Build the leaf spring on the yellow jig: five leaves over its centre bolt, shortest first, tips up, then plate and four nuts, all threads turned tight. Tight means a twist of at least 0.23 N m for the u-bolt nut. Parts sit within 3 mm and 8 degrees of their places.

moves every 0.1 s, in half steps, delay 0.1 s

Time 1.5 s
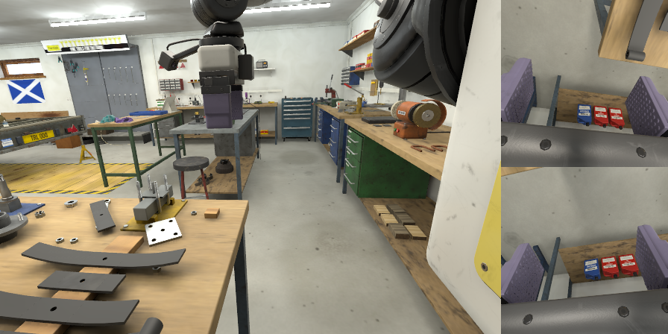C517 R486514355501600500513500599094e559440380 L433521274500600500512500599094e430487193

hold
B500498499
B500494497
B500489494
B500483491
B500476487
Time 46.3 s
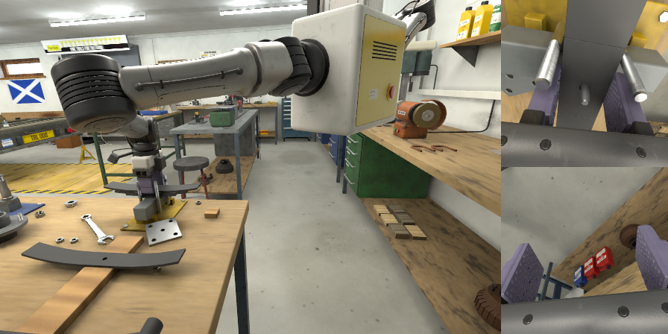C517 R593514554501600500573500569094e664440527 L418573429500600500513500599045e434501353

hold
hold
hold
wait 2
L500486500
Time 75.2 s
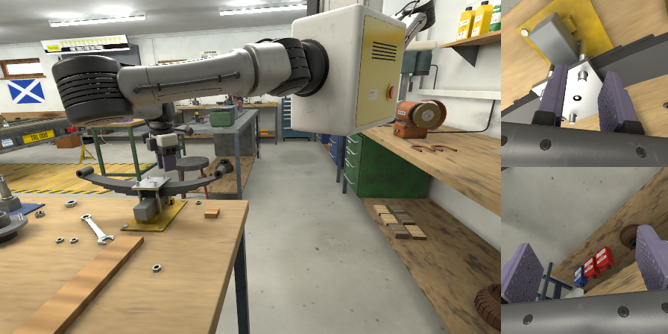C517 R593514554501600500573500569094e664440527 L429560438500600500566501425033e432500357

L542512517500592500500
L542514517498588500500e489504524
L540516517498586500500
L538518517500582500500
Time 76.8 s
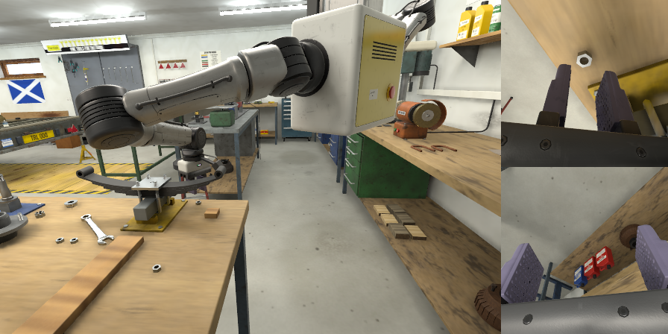C517 R593514554501600500573500569094e664440527 L448583447500600500433500426028e428512371

hold
hold
L500512500
L500528500e500508508
L500546500e500514512
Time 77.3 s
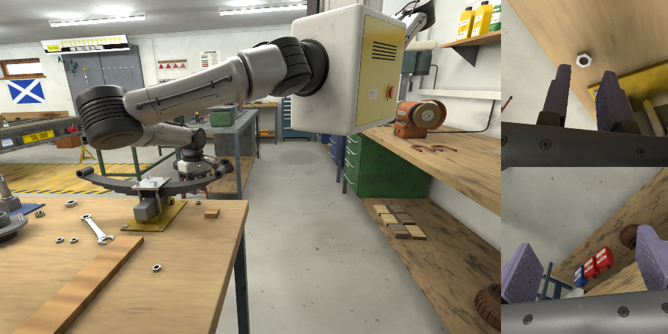C517 R592514554500600500573500569094e664440527 L448584447500600500433500426028e428512372

L500552502e500516514
L500544502e502518510
L500528500
hold
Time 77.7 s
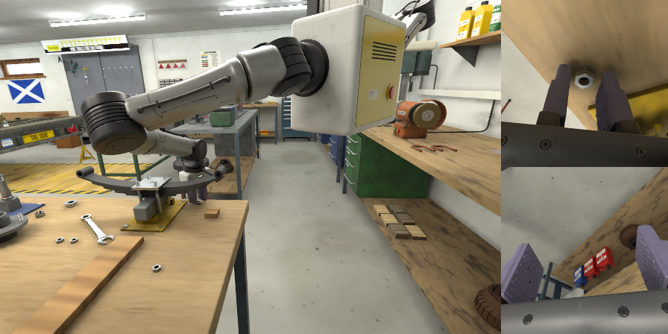C517 R593514554501600500573500569094e664440527 L448594447500600500433500426028e428516374

hold
L500500500
L500500500500500500472
hold
hold
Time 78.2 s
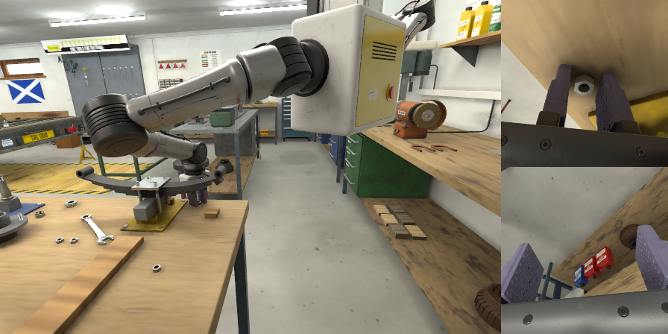C517 R593514554501600500573500569094e664440527 L448595447500600500433500426028e429516374

hold
hold
hold
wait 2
L500484500
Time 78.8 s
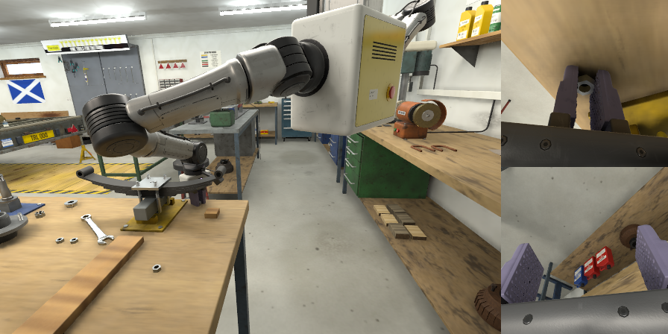C517 R593514554500600500573500569094e664440527 L448595447500600500433500426016e429516374

L500462500
L500432500
L500414500500498500500
L498416498500490500500
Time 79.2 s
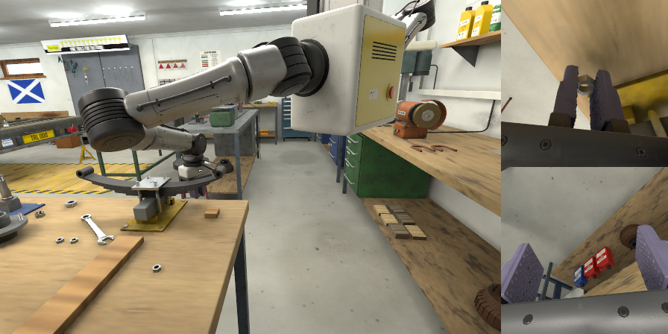C517 R593514554500600500573500569094e664440527 L448586447500600500433500426016e428513373

L496432498500478500500
L496452498500468500500
L496466498500462500500
L494476498500460500500
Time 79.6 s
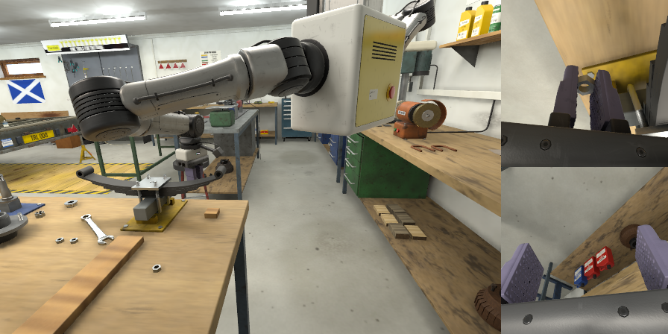C517 R593514554500600500573500569094e664440527 L447573446499600500446500416016e428508369

L492482498500458498500
L492484498500458500500
L494486496500458500500
L494488496500458500500
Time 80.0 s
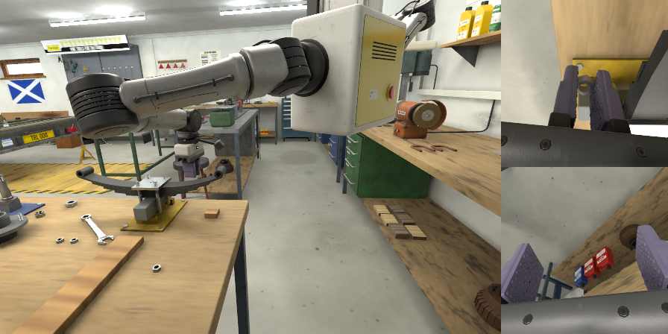C517 R592514554500600500573500569094e664440527 L446569446500600500473500404016e428507368

L492488496500452500500
L490486496500436500500e500488494
L488484496500418500500
L486482494500404500500
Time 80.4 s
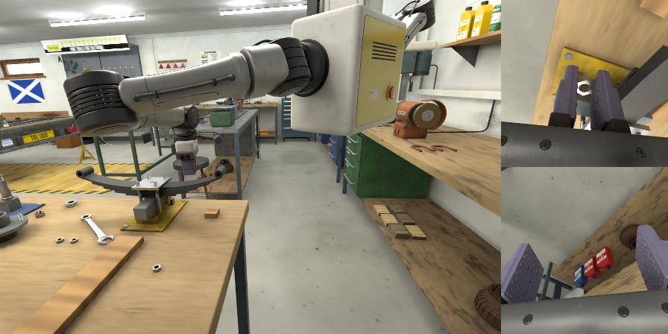C517 R593514554501600500573500569094e664440527 L444566445500600500513500401016e429505366

L484484492500396500500
L484488492500392500500
L484488492500392500500
L484490494500392500500
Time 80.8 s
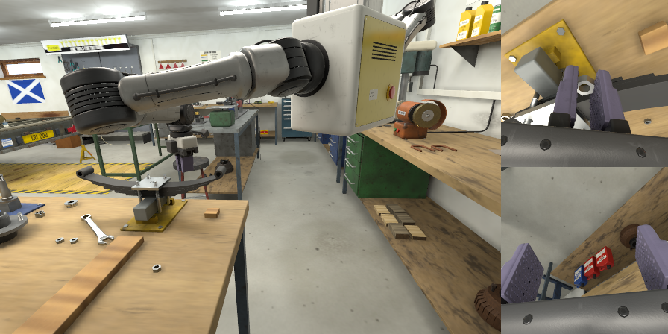C517 R593514554500600500573500569094e664440527 L441563443500600500576500435016e430504364

L484492492500392500500
L482494492500392500500e502490490
L484494492500392500500
L484494494500392500500
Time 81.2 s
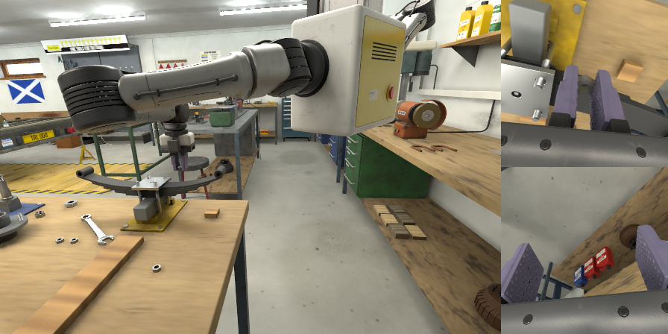C517 R593514554501600500573500569094e664440527 L438561442500600500600500506016e430503361

L484496494500392500500
L484496494500392500500
L484496492500392500500
L484496492500392500500
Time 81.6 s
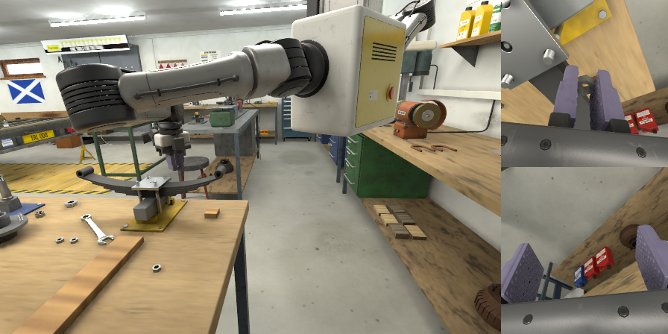C517 R593514554500600500573500569094e664440526 L434560440500600500568500573016e431503360

L484496492500392500500
L484498492500392502500
L484498492500394502500e502490492
L486498494502404500500
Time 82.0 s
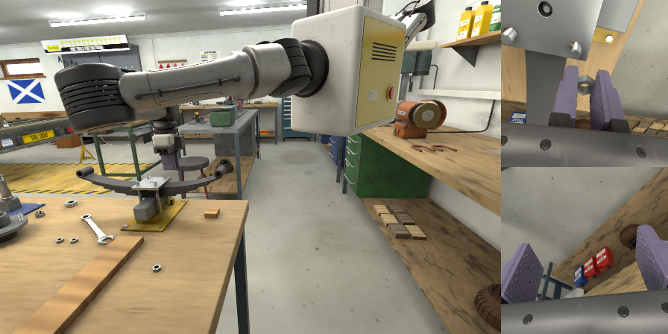C517 R593514554500600500573500569094e664440526 L431560438500600499499501600016e432503358

L486498496502418500500
L490500496500436500500
L492500496500450500500
L494500496500456500500
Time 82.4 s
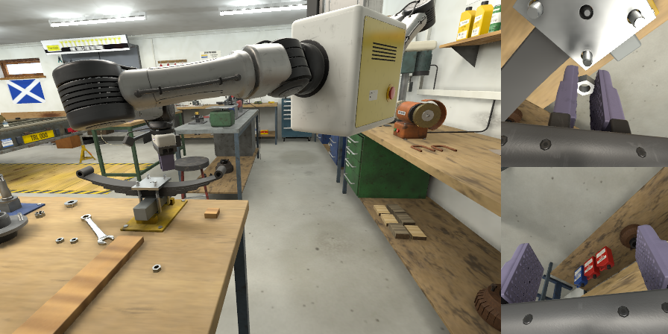C517 R593514554500600500573500569094e664440526 L429559437500600500448500585016e432502357

L494502496500458500500
L494502498500460500500
L494502498500460500500
L494502498500460500500
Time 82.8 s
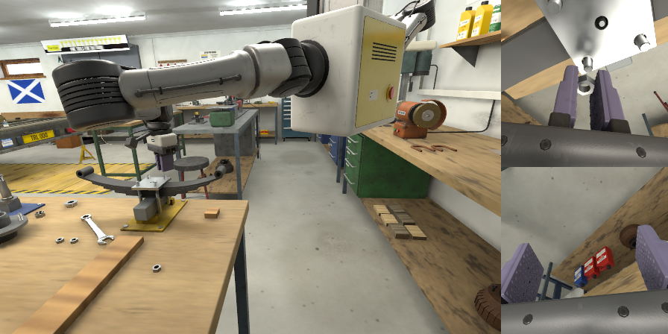C517 R593514554501600500573500569094e664440526 L428560437500600500425500566016e433502356

L494504498500460500500
L496506498500470500500
L496508498500482500500
L498506500500490500500
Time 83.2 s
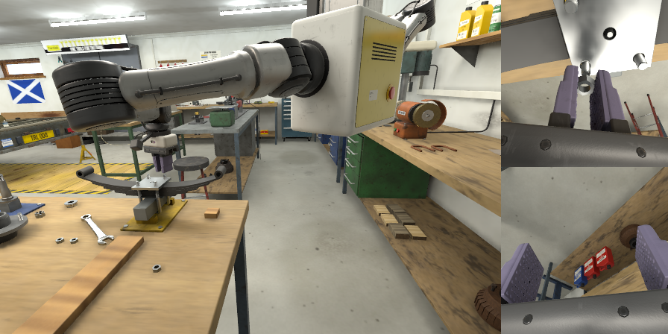C517 R593514554500600500573500569094e664440526 L427561436500600500411500546016e433502356

L500504500500494500500
L500502500
hold
hold
hold
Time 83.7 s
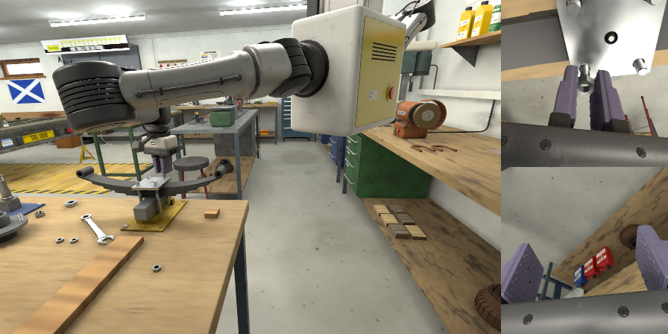C517 R593514554500600500573500569094e664440526 L426562436500600500409500543016e433502356

L500506500500500502500
L500512502
L500514502
L500512500
L500508500
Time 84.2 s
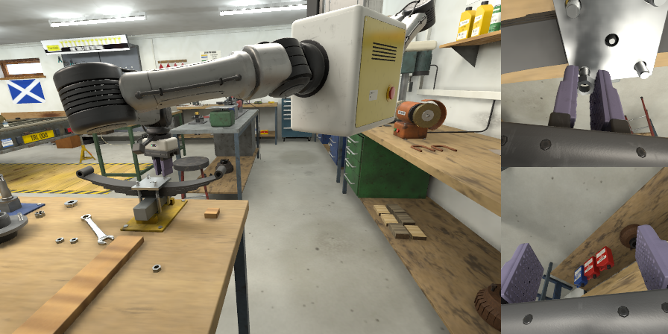C517 R593514554501600500573500569094e664440526 L426563436499600500409499543016e433503356

hold
hold
hold
L500502498
L500506498
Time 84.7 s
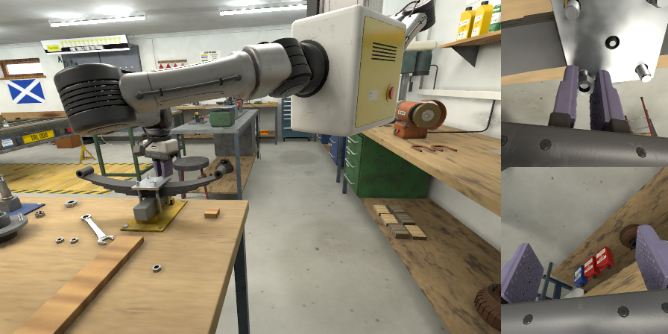C517 R593514554501600500573500569094e664440526 L426564436499600500409499543016e433503356

L500508500498498500500
L500508500498506500500
L500504500498544500500
L500502500500586500500
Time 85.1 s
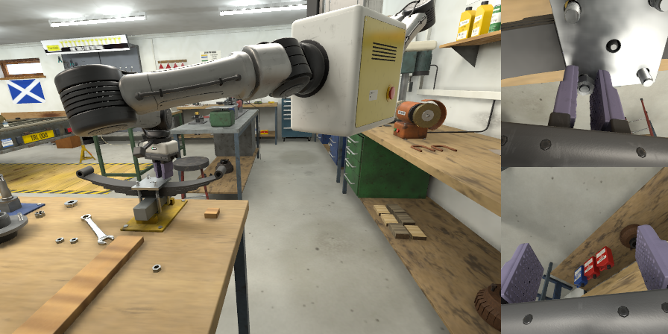C517 R593514554500600500573500569094e664440526 L426566436499600499410500543016e433504357

L500502500500608500500
L500502500500614500500e500494500
L500502500500614500500
L500502500500614500500
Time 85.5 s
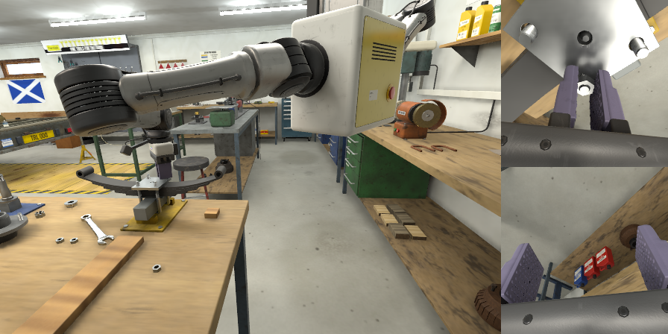C517 R592514554500600500573500569094e664440527 L426566436499600500456500590016e433503356

L500502500500614500500
L500502500500614500500
L500502500500614500500
L500502500500612500500
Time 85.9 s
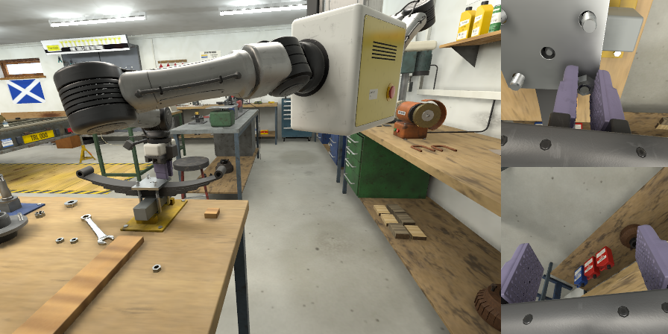C517 R592514554500600500573500569094e664440527 L426566436499600501535500594016e433503356

L500502500498612500500e498496502
L500502500498614500500
L500502500500614500500
L500502500500614500500
